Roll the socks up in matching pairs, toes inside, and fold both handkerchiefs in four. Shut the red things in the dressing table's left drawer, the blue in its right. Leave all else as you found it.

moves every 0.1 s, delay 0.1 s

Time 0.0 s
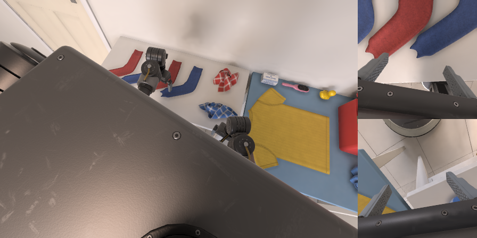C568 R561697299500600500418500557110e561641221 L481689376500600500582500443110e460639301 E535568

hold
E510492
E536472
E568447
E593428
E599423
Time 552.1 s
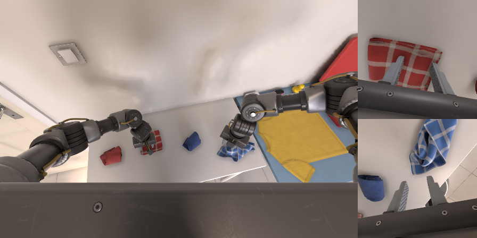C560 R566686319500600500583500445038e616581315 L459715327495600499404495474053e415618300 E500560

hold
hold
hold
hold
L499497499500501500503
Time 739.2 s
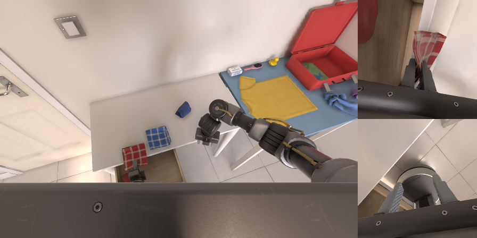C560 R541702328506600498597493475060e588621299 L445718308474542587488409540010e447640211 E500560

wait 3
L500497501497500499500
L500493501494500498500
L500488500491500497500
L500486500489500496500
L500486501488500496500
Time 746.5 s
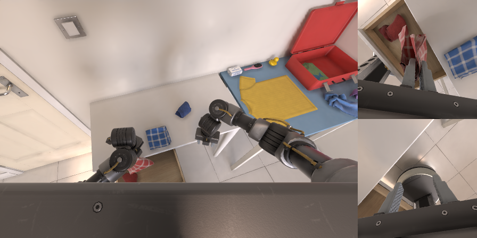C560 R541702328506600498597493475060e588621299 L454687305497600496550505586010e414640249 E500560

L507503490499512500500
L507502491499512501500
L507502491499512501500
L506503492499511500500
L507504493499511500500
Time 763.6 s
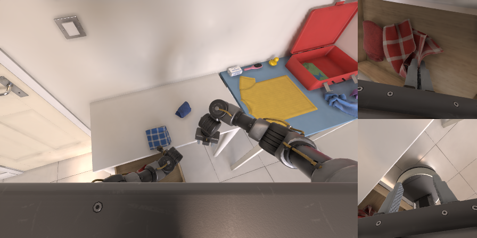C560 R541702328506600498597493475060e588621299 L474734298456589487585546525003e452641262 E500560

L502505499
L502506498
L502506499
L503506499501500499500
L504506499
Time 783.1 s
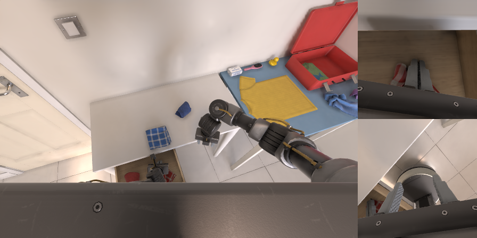C560 R541702328506600498597493475060e587621299 L476742314498582557600500504002e431642258 E500560

L500503499
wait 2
L500501499
L500499499499501500500
L499495499498501500500
L499492499498501500500
L500491499498502500500
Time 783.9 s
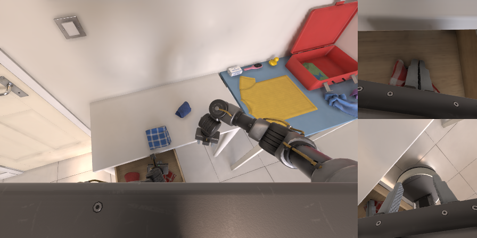C560 R541702328506600498597493475060e587621299 L476740313499583555600500502002e428642257 E500560

L500492499498502500500
L500492499497501500500
L500492499497501500500
L500491498498501500500
L500492498498501500500
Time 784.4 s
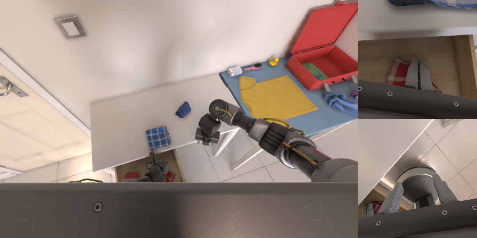C560 R541702328506600498597493475060e587621299 L476736313500586552600500500002e422641258 E500560

L500492498496502500500
L500492498494502500500
L501492497494502500500
L501493497494503500500
L501492497493503500500
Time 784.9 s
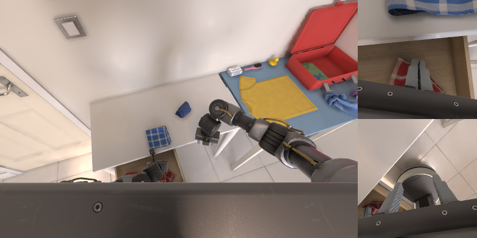C560 R541702328506600498597493475060e588621299 L476731311502590543600500496002e417640258 E500560

L502492497493503500500
L502492496493503500500
L501492497494503501500
L501493498495502501500
L501496498496501500500
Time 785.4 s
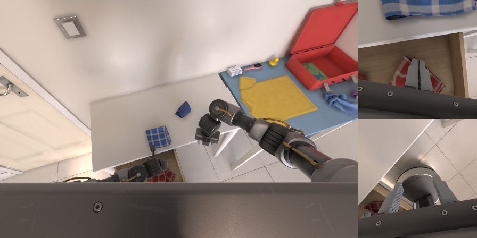C560 R541702328506600498597493475060e588621299 L477727310503594533600500491002e415640257 E500560

L500498499
hold
hold
L500500500
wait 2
L501500500
hold
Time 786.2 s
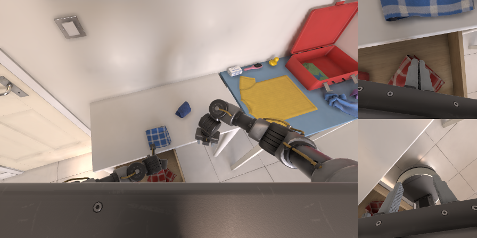C560 R541702328506600498597493475060e587621299 L477726309503595531600500491002e415640257 E500560

hold
hold
L502501498499502500500
L505501497499504500500e501499505
L507501496499506501500
L508501496498507501500
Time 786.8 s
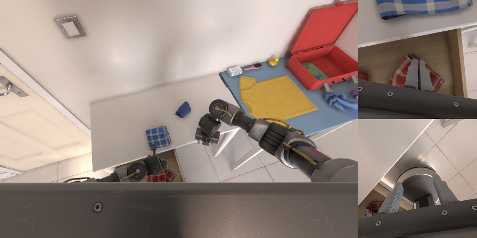C560 R541702328506600498597493475060e588621299 L479727308504595530599500486002e416640258 E500560

L510502495497508500500
L510502496497508500500
L509503496497508501500
L509503495497508501500
L508504495498508501500
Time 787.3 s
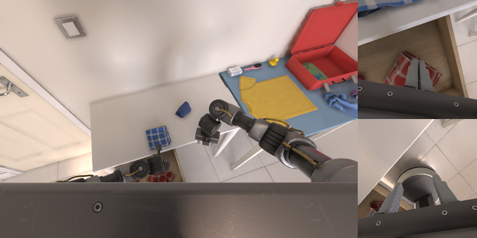C560 R541703328506600498597493475060e587621299 L484728306507597524596500471002e419640260 E500560

L508504496498507500500
L509504496498506500500
L508505495498506501500
L508506496499506501500
L508507496499507501500
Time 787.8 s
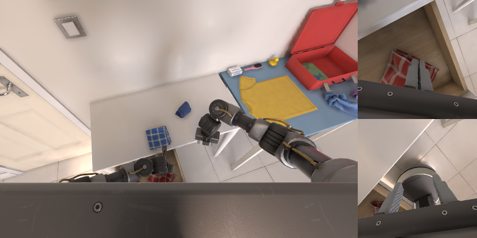C560 R541703328506600498597493475060e587621299 L488731304508598520592501460002e423640261 E500560

L507506496498507500500
L505507497498506500500
L505507497499505501500
L505508497499505501500
L504508498499504501500
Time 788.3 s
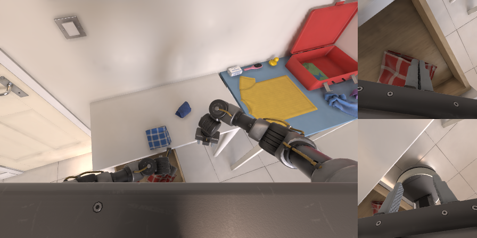C560 R541703328506600498597493475060e588621299 L491734302509598517587500451002e428641263 E500560

L503508498499504500500
L503507499499503500500
L501506499
hold
L500501500
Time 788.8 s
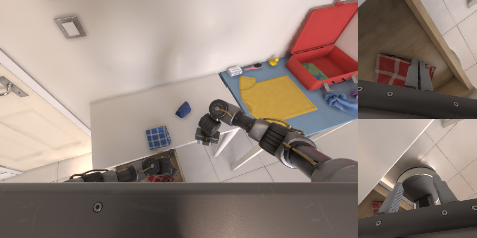C560 R541703328506600498597493475060e587621299 L492738301509598515585500447002e430641264 E500560

L500500500500501500500
hold
hold
L500501501
hold
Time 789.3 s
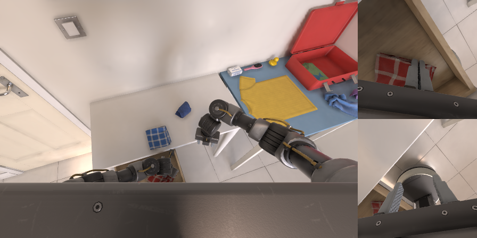C560 R541703328506600498597493475060e587621299 L492738301509598515584500446002e430641265 E500560

L501501502
L501502502
L500502502
L500502501
hold
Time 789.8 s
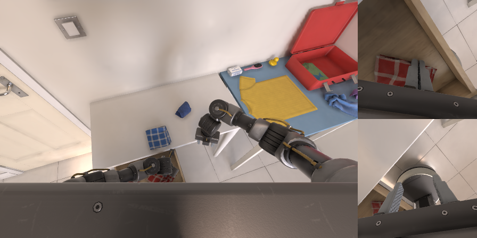C560 R541703328506600498597493475060e587621299 L492739302509598515584500446002e432641265 E500560

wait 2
L500500500
L500501500
L500502500
L500503500
L500503500
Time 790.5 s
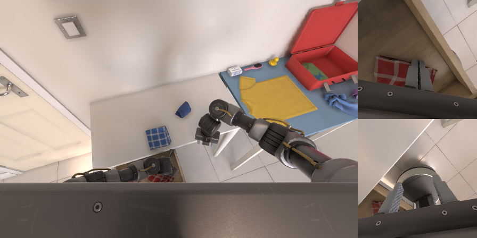C560 R541703328506600498597493475060e587621299 L493740302509598515584500446002e432641265 E500560

L500503500
L500503500
L500503500
hold
L499503499
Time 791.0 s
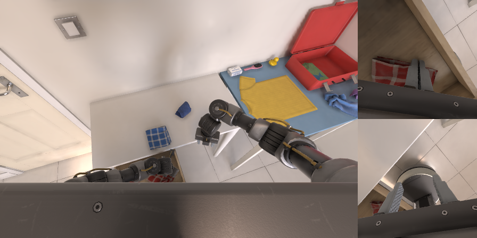C560 R541703328506600498597493475060e587621299 L493742303509598515584500446002e433641266 E500560

L500499500
L500498500
hold
hold
hold
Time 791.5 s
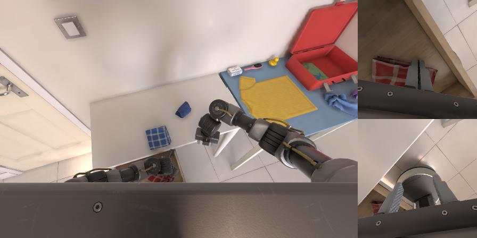C560 R541703328506600498597493475060e587621299 L493741303509598515584500446002e433641265 E500560

hold
L500499500
hold
L500500500
L500501499
L500501500500499500500
L499501501501498500500
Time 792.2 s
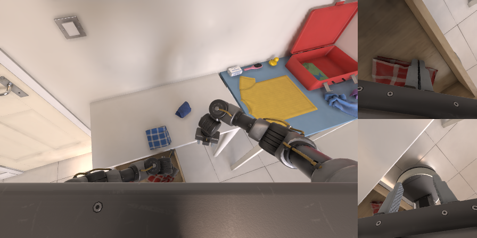C560 R541703328506600498597493475060e587621299 L493742303509598515585500447002e433641265 E500560

L497501502502495499500
L496502503503493499500
L495501504504492499500
L495501503504492499500
L495501503504492498500
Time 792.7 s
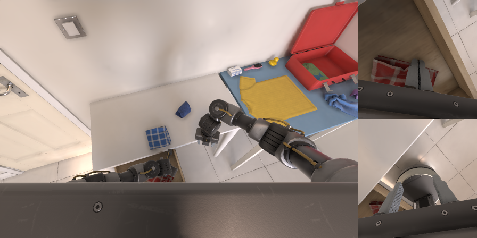C560 R541703328506600498597493475060e587621299 L490742304509597522591501459002e432641263 E500560

L495501504504492498500
L494500504504492499500
L493500504504492499500
L493501504504492499500
L493501504504492499500
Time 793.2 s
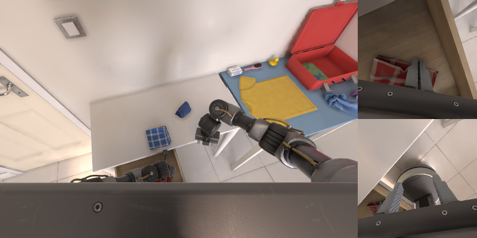C560 R541703328506600498597493475060e587621299 L488742306508595529596501471002e430642260 E500560

L493500504504492499500
L493500504504491498500
L494500504503491499500
L493500504503491500500
L493500504502492500500
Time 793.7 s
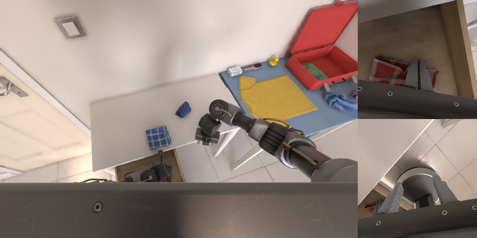C560 R541703328506600498597493475060e588621299 L484742308504593536599500488002e430642257 E500560

L492500504502491500500
L491500504502491500500
L492500504503491500500
L491500505503491500500
L491500505502491500500
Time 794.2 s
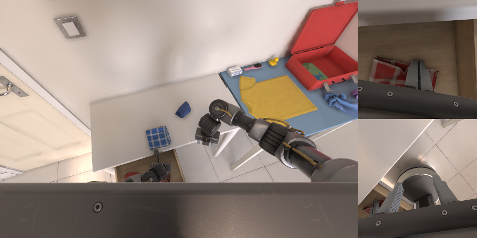C560 R541703328506600498597493475060e588621299 L480742311499592540600500503002e431643255 E500560

L491501505502491501500
L491501504502491501500
L492500503502492500500
L493500503502494500500
L496500502501496500500
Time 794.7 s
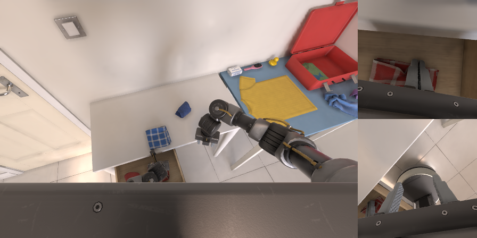C560 R541703328506600498597493475060e587621299 L475742313492590543598500518002e432643254 E500560

hold
hold
L500500500500500500510
L501500501500500500507
L503500501500500500514
L505500501
